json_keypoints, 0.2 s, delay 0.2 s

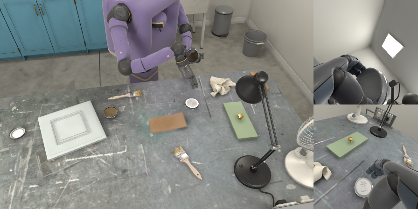R 534 -229 1057, -4 42 -90, 79 -55 -29, 83, tips 17 -16 101, 26 97 103, 7 97 103. L 468 -103 1109, 12 -84 53, -93 -29 -24, 69, tips 17 0 106, 26 -84 107, 7 -84 107. Camera 1020 -1233 2010, -40 56 -73, 81 58 -1
{"right": {"points": [538.4, -279.8, 1165.3, 493.6, -200.8, 1071.6, 574.2, -256.9, 1041.9], "thumb": [16.9, -16.5, 101.4], "index": [26.3, 97.3, 103.3], "middle": [7.2, 97.3, 103.3]}, "left": {"points": [453.7, -2.2, 1045.5, 427.1, -115.8, 1098.0, 509.8, -90.3, 1119.6], "thumb": [17.2, 0.4, 106.0], "index": [26.3, -84.5, 106.8], "middle": [7.2, -84.5, 106.8]}}

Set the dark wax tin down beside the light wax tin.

{"right": {"points": [511.2, -285.4, 1202.3, 464.5, -182.1, 1137.7, 544.0, -226.6, 1090.6], "thumb": [16.9, -15.6, 101.4], "index": [26.3, 97.6, 103.1], "middle": [7.2, 97.8, 103.5]}, "left": {"points": [453.8, -2.2, 1045.7, 434.1, -113.7, 1100.2, 502.9, -92.4, 1118.1], "thumb": [22.0, -54.6, 93.0], "index": [26.3, -42.3, 96.8], "middle": [7.2, -60.3, 104.8]}}
